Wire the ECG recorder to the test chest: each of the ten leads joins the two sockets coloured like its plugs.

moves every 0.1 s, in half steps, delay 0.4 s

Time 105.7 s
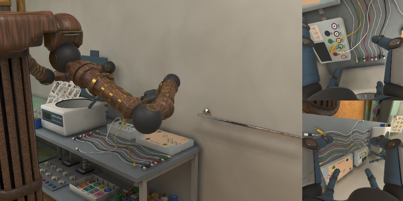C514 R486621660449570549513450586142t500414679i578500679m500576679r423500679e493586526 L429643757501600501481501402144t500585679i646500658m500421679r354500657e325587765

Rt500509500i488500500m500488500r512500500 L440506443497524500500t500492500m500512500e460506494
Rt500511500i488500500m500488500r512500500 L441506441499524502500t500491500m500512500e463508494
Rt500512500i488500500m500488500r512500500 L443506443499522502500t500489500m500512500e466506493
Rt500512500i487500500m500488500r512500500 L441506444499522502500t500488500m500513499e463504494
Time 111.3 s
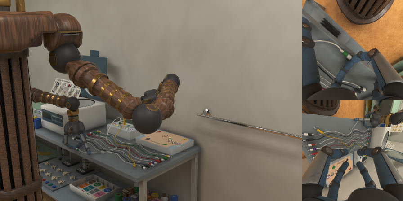C514 R486621660449570549513450586045t500468679i532500679m500532679r468500679e493586527 L383688709500600500429500429000t500508663i641500662m500492663r362500664e288602750

R468486524 L498480499m500511492r506500504
R446476542 L500464500498500499500t500493494i497500502m500512491r506500505
R422466562e535492551 L504448501
R409460573e542488566 L518434498493500493500t500492493i497500502m500513489r504500502
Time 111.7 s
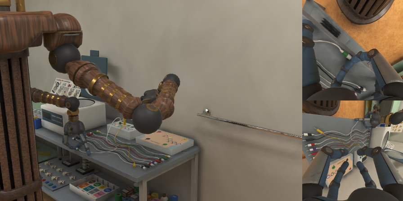C514 R485621661449570549513450586045t500468679i532500679m500532679r468500679e494586527 L383687709500600500429500429000t500507663i636500666m500492663r361500663e288602750

R409462573e541490573 L541424497486500485500
R424468559 L568420494479498478500t500491492i497500502m500515488r502500501
R448476539 L592422491472498470500t500490491m500516487r501500501
R472486519 L605424490467500467500i498500501r502500502
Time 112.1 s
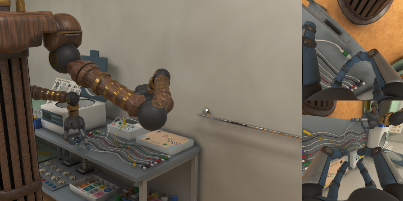C514 R470614674449571548513451586045t500468679i532500679m500532679r468500679e501584538 L385676709502600497429500429000t500508663i632500668m500492663r368500668e288599752

R489494505 L610428489467498464500t500489491i498500501m500517486r503500502
R497498500 L613430489467498464500e527534482
R498500499 L611432488467498464500t500488490i498500501m500518484r503500501e534536480
R492508504 L600440490470498466500e533538477
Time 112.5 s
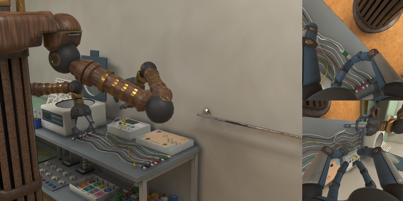C514 R458609684449571549513451586045t500468679i532500679m500532679r468500679e506583548 L404659707522595478430500429000t500508663i630500670m500492663r370500669e289602751

R485518511 L581450493474498472500t500487489i497500502m500520483r502500501
R472532522 L555466495482498480500
R463546532 L527482497491498489500t500487488i497500502m500521481r502500502
R455556539e498530545 L510492497496498492500
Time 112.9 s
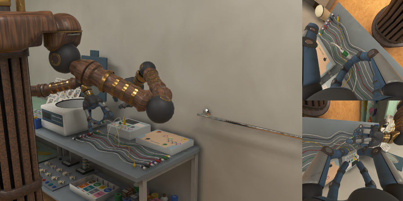C514 R458610684449570549513450586045t500468679i532500679m500532679r468500679e506583549 L429644704543579457431499428000t500507663i627500671m500492663r374500671e297609747

R451560541e497530549 Lt500486487i497500501m500522480r503500502
R455556539 Lt500485486m500523478r503500501
R463546532 Li498500501m500524478
R473532520 Lt500484485i498500501m500524477r502500501
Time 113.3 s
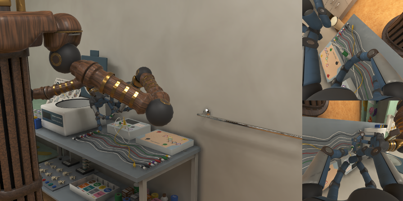C514 R450620691448570549513450586045t500468679i532500679m500532679r468500679e505589556 L437639703551571451431500427000t500507663i624500673m500492663r375500673e299613745

R486516510
R493506503 Li497500501m500525475r503500501
Lt500483484i497500501m500526475r503500501
Lt500483483i498500501m500527474r503500501
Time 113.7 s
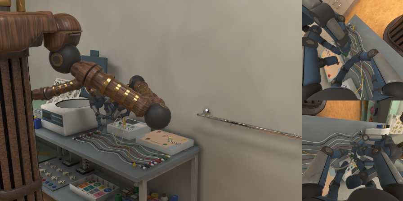C514 R442630698448570549513450586045t500468679i532500679m500532679r468500679e503595564 L437639703552570451431500427000t500507663i622500674m500492663r378500674e299613744

Lt500482483i498500501m500527473r502500501
hold
hold
hold
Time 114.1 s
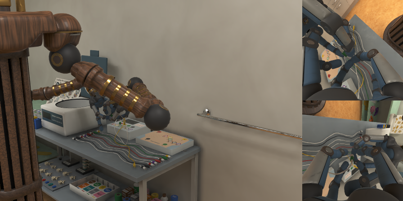C514 R442631699449570549513450586045t500468679i532500679m500532679r468500679e503596564 L437639703552570451431500427000t500507663i618500675m500492663r382500675e299613744

R500500497 Li498500501r501500501
hold
hold
R498498499t500502500i499500500
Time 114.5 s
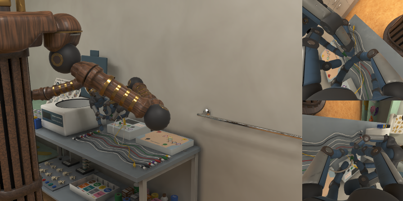C514 R442631699449570549513450586045t500468679i532500679m500532679r468500679e503596564 L437639703552570451431500427000t500507663i617500676m500492663r383500676e299613744

Rt500506500i495500500m500496500r505500500
R498498499501500498500
R498498499500502497500t500506500i495500500m500495500r505500500
R498498499501502496500t500506500i495500500m500495500r505500500
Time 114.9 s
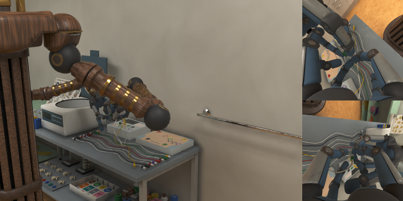C514 R442631699449570549513450586044t500468679i532500679m500532679r468500679e503596564 L437639703552570451431500427000t500507663i616500677m500492663r384500677e299613744

Rt500506500i495500500m500495500r505500500
Rt500506500i495500500m500495500r505500500
R498498499500502500500t500506500i494500500m500495500r505500500
Rt500506500i494500500m500495500r505500500
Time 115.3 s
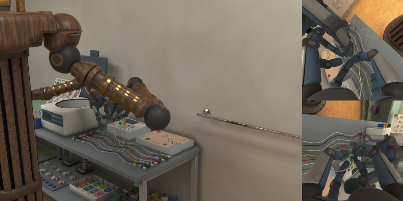C514 R442631699450571550513450585031t500476679i526500679m500527679r474500679e503596564 L437639703552570451431500427000t500507663i616500677m500492663r384500677e299613744

Rt500506500i494500500m500495500r506500500
Rt500506500i494500500m500495500r506500500
R498500499t500501499i494500500m500494500r506500500
Ri494500499m500494499r506500499
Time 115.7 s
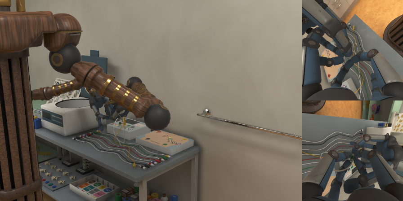C514 R442631699451571550514450585018t500484679i520500679m500521679r479500679e503596564 L437639703552570451431500427000t500507663i616500677m500492663r384500677e299613744

Ri493500499m500494500r501500499
Rt500511495i488500493m500490494r512500493
Rt500525485i469501477m500471478r533501477
Rt500535474i456501459m500457461r547501460
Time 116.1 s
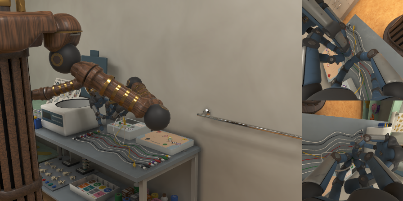C514 R442631699451571550514450585011t500485680i514500680m500515679r484500680e503596564 L437639704552570451431500427000t500507663i616500677m500492663r384500677e299613744

Rt500528480i462500469m500463470r540500468
Rt500526482i464500471m500463472r539500470
Rt500530478i460500465m500459466r543500464
Rt500533475i456500460m500455461r547500459
Rt500536471i453500454m500452455r550500453 Lt500486487m500522480
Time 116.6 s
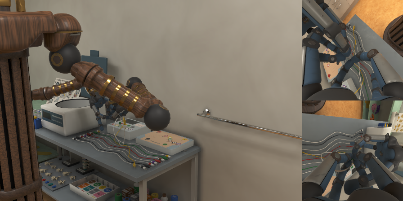C514 R442631699451571550514450585005t500489678i511500678m500514678r486500679e503596564 L437639703552570451431500427000t500507663i616500677m500492663r384500677e299613744

Lt500495496m500508494
Lt500501500m500499500
Ri453500454 Lt500502500
Rt500534473i455500457m500454458r548500457 Lt500502500m500498500
Rt500529479i460500466m500460467r542500466 L498500499t500503500m500497500
Rt500526481i464500470m500463471r539500470 Lt500506500i506500497m500494500r495500497
Lt500506500i518500491m500493500r483500491
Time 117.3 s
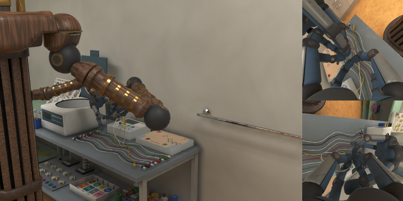C514 R442631699451571550514450585005t500489678i511500678m500514678r486500679e503596564 L437639703552570451431500427000t500508663i616500677m500491663r384500677e299613744

Li520500488m500495500r483500490
Li518500488m500498500r484500489
Li513500490r486500489
Li510500493m500501500r489500492
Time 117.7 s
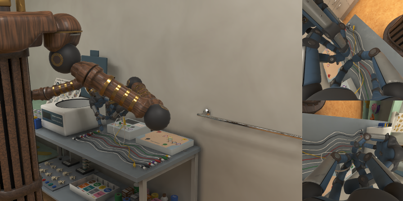C514 R442631699451571550514449585005t500489678i511500678m500514678r486500679e503596564 L437639703552570451431500427009t500514663i623500674m500486663r378500674e299613744

Li505500496
L498500499i506500495r496500497
Rt500530478i459500465m500459466r543500464 L494502501i508500493
Rt500527481i464500470m500463471r539500470 L491506506i508500493
